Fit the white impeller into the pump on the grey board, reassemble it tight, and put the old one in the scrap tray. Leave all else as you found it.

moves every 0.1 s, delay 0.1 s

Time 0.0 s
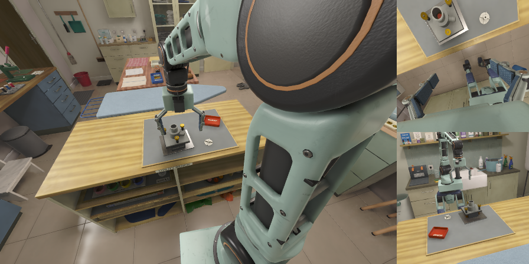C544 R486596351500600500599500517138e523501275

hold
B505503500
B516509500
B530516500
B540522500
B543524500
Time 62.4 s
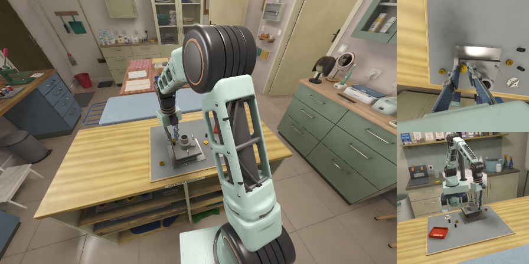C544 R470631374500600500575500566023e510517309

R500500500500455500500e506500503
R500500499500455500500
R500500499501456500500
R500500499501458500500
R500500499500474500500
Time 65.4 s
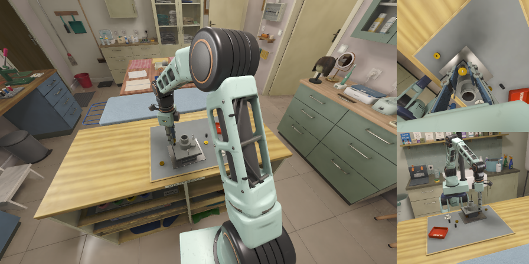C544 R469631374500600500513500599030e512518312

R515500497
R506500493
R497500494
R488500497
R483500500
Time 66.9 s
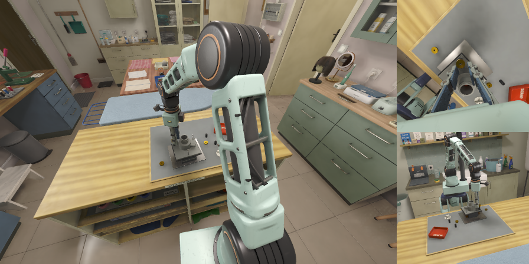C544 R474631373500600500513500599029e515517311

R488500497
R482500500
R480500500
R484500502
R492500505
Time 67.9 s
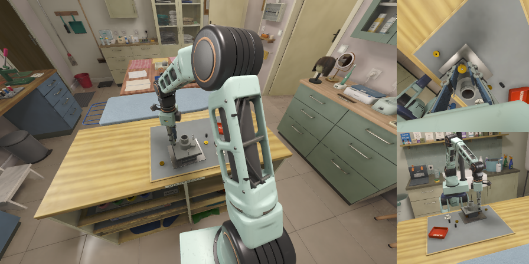C544 R472631374500600500513500599029e514517311

R506500493
R496500494
R488500497
R483500500
R480500500
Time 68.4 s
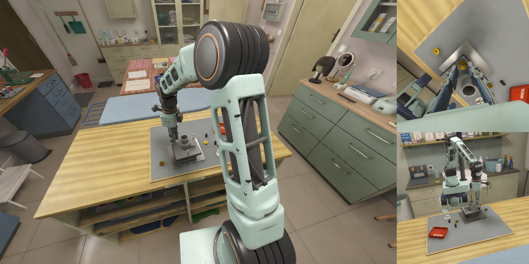C544 R471630373500600500513500599030e514516310

R485500502
R492500505
R502500505
R511500503
R516500500
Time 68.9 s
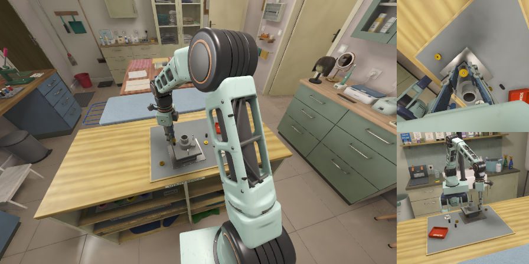C544 R468631374500600500513500599029e513518312

R518500498
R515500497
R507500493
R496499493
R488500497
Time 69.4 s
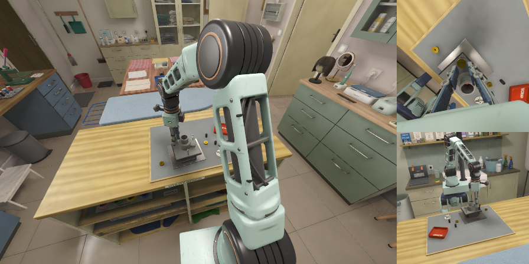C544 R473630372500600500513500599029e515516310

R482500500
R480500500
R484500500
R491500499
R497500498
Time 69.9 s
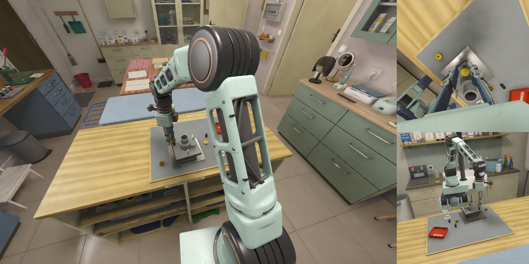C544 R466630373500600500513500599029e512518311

hold
hold
R500500502
R501500506
R508500505
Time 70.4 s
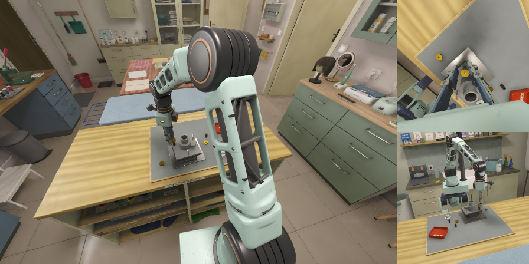C544 R466630374500600500513500599029e512518312

R514500501
R518499499
R517500498
R511500495
R502500493
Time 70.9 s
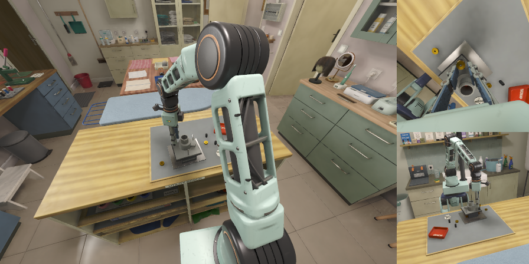C544 R473630374500600500513500599029e515517311

R491499495
R485500499
R480500500
R482500501
R488500503
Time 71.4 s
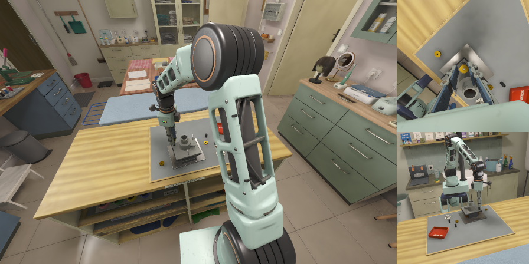C544 R467630373500600500513500599029e512518311

R496500506
R507500505
R515500501
R517499498
R517499498
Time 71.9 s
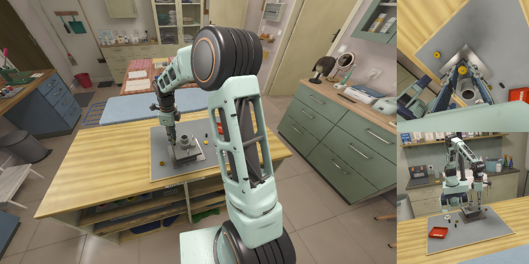C544 R470630374500600500513500599029e513518312

R510500495
R503500493
R492500495
R485500499
R481500501
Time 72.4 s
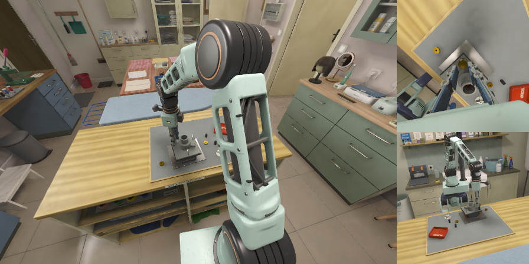C544 R471630373500600500513500599029e514516310

R481500501
R488500503
R497500506
R507500504
R514500501
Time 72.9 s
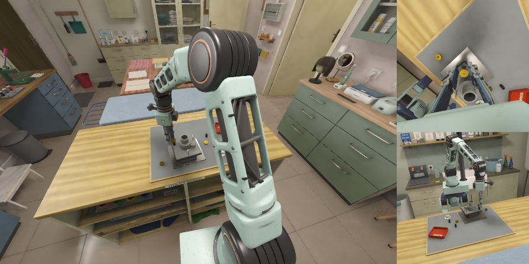C544 R467630375500600500513500599029e512519312

R517500498
R517500498
R511500495
R501499493
R491499495
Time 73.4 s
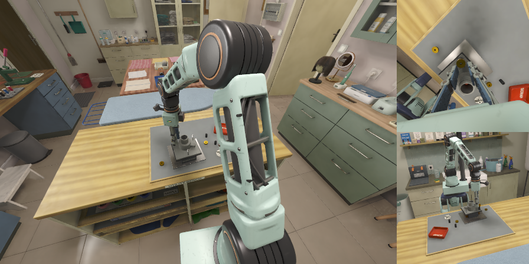C544 R473630373500600500513500599029e515516310

R487500500
R489500501
R495500503
hold
hold
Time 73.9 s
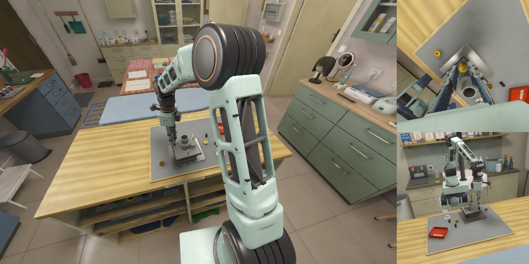C544 R470630373500600500513500599029e514517311

hold
R500500500500500500490
hold
hold
hold
hold
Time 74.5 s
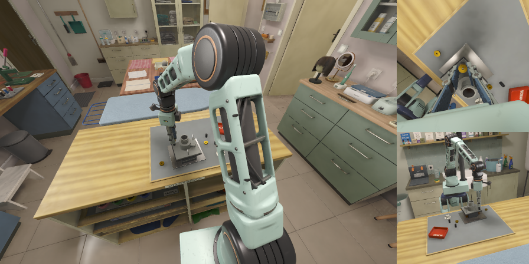C544 R470630374500600500513500599024e514517311

R500500499500500500493
R500500499500495500504
R500500499500486500500
R500500499500475500500
R500499499500465500500
